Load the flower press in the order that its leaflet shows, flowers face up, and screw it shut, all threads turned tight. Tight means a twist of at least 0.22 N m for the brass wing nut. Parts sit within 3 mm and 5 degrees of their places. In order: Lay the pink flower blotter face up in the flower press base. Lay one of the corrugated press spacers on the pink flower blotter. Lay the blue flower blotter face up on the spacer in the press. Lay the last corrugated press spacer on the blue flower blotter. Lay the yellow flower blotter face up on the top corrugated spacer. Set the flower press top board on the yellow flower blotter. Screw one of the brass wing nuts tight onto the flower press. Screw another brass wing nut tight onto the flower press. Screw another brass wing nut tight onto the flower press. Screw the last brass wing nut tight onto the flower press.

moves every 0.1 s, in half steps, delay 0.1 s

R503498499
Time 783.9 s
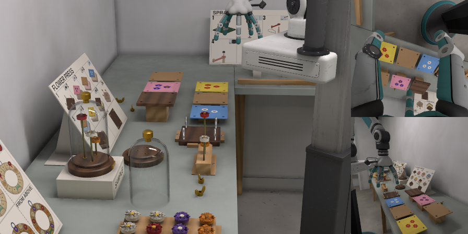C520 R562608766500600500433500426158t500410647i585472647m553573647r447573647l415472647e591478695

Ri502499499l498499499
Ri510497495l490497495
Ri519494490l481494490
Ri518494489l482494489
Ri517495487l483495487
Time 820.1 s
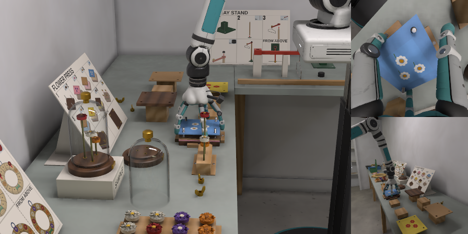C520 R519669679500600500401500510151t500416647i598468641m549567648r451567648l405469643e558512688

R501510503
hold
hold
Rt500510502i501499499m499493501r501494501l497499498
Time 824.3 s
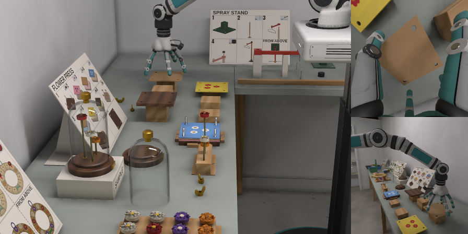C520 R488653810500600500401500510158t500410647i612464629m552572647r447573647l388463629e562546755

hold
R501498496
hold
R501498496
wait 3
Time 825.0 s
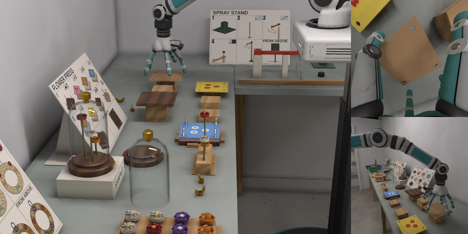C520 R487654810500600500401500510158t500410647i612464629m552572647r447573647l388463629e562546755

R503506497
R504516495
R504522495
R503520499
R503514499
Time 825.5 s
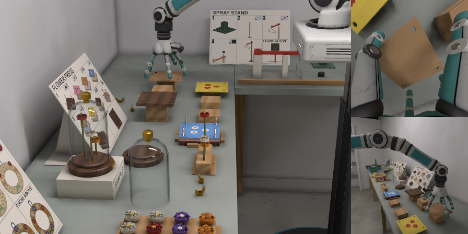C520 R488657809500600500401500510158t500410647i612464629m552572647r447573647l388463629e561548755

R503508499
hold
hold
hold
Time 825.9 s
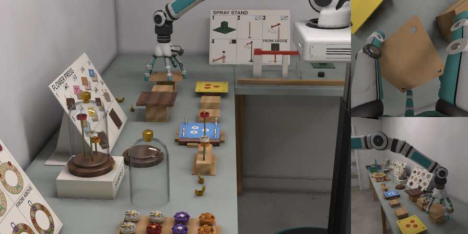C520 R488659809500600500401500510158t500410647i612464629m552572647r447573647l388463629e561550755

R503498497t500504500m498497500r502497500
Rt500507500m496494500r504494500
Rt500509500m495492500r505492500
Rt500507500m499499500r505493499
Rt500503502i499500501m499498502r500499501l501500501
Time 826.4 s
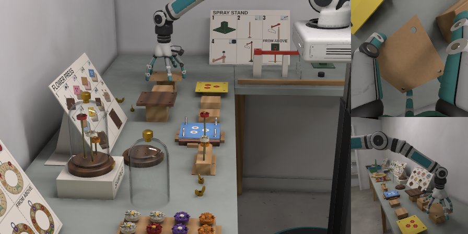C520 R488660809500600500401500510152t500415646i612464629m549567646r451568647l388463629e561550755

Rt500507503i495502505m496494503r502497503l505502504
Rt500511504i494502505m493490503r504492504l506502505
Ri494502505r505492503l506502505
R503492499t500512502i494502505m495490502r505491502l506502505
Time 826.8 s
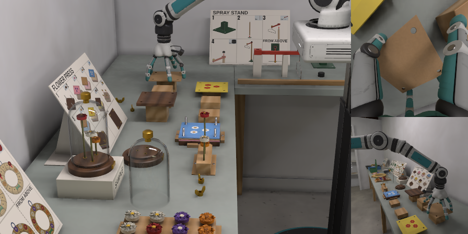C520 R488660809500600500401500510151t500416648i607465634m548567647r451568648l392465633e561550755

R503482499i494502505l506502505
R505472487i494502505l506502504
R508464467r504492502l506502504
R513464443l506502504
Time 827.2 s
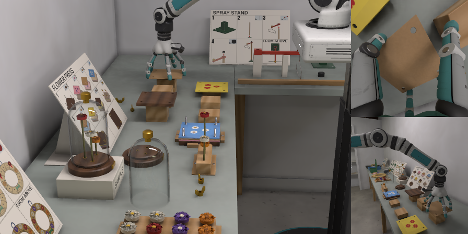C520 R488656807500600500401500510150t500416647i601467639m548567647r452567648l400467639e561546755

R520472420m496490502l507502504
R525482400
R528488389
R530490383t500513503m496490502r503492502l504501502
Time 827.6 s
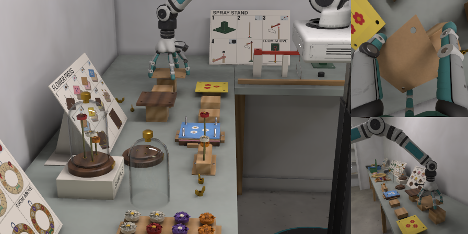C520 R493651789499600500401499510150t500416647i600468640m548567647r452567648l407469643e562528747

R531490381
R530492383
R530492383
R530492383
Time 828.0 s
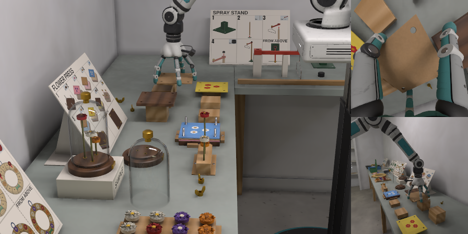C520 R499649763499600500401499510150t500416647i600468640m548567647r452567648l410470645e563514735

R529490385
R529492385
R530492383m497490502l501501500
R530492383
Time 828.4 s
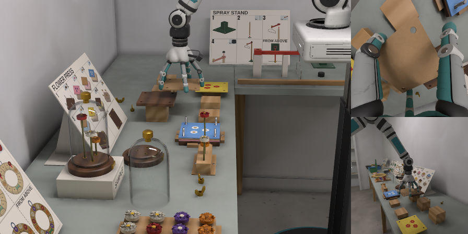C520 R505648737499600500401499510150t500416647i600468640m548567647r452567648l410470645e565505722

R529490385
R529492385
R529496385m497490502r502491502
R529500385
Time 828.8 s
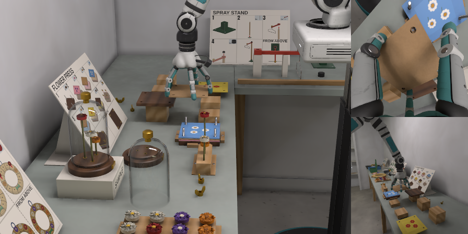C520 R511646711500600500401499510150t500416647i600468640m548566647r452567648l411471645e568499709

R528506387
R527518395
R524532409
R518544436
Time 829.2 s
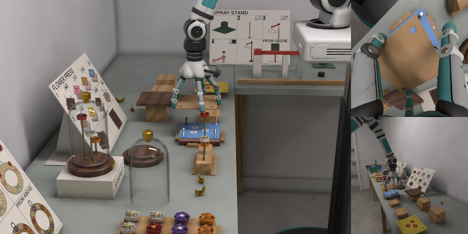C520 R517649686500600501401500510150t500415647i600468640m548566647r452567648l411471645e569498695

R510552468
R504546489
R503530499
R504514501
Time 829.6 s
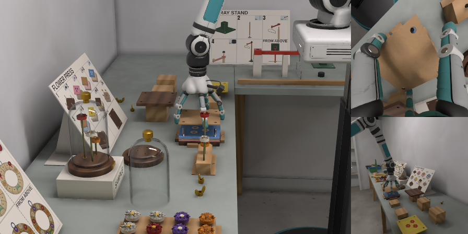C520 R519660679500600500401500510150t500415647i600468640m548566647r452567648l411471645e564505689

R504504501
hold
Rm498489502r502491502
R501498503
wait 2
R500498504
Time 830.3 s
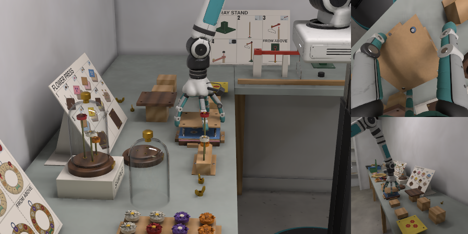C520 R519661679500600500401500510150t500415647i600468640m549566647r452567648l411471645e563507689

hold
hold
hold
R504502501
R502504501
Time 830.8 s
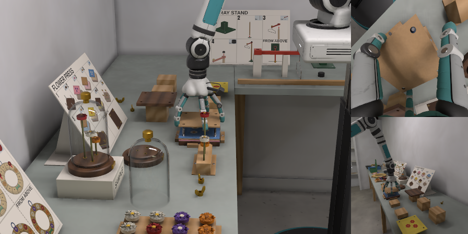C520 R519661680500600500401500510150t500415647i600468640m549566647r452567648l411471645e562507689

R502506501
R501508503
R503510503
R504510501
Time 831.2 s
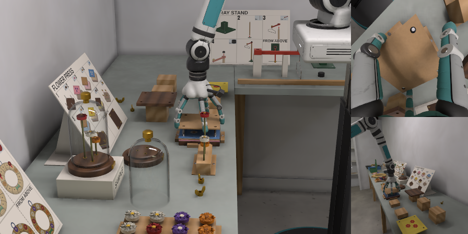C520 R518663680500600500401500510150t500415647i600468640m549566647r452567648l411471645e561508689

R502514501
R502520501m498490502r501491502
R501524503
R501522503
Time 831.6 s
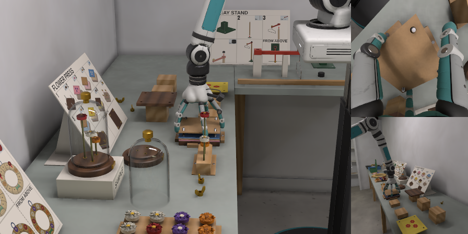C520 R519667680500600500401500510150t500415647i600468640m549566647r451567648l411471645e560511688

R502514501
R504508501
hold
hold
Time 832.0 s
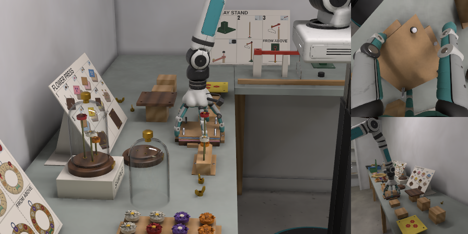C520 R519671680500600500401500510150t500415647i600468640m549566647r451567648l411471645e558514688

R502500501
Rt500510502m499492501r501493501
Rt500503501m500497501r500498501
R503498503t500499500m500501500r500501500
R503496503
R502492501m501500500r499500500
R502480501t500500501m501501500r499501500
R503466503t500499500m502502500r498502500
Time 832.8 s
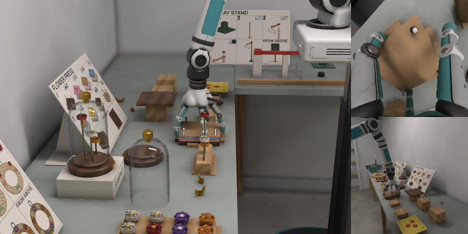C520 R519670680500600500401500510154t500413647i600468640m549568647r451568648l411471645e558513688

R505450510t500499500
R510438525i502499498m502502500r499501500l496499498
R522442555t500499500i506498495m502502500r499502500l486495492
R534454586t500498500i510497492m501502500r499502499l484495491
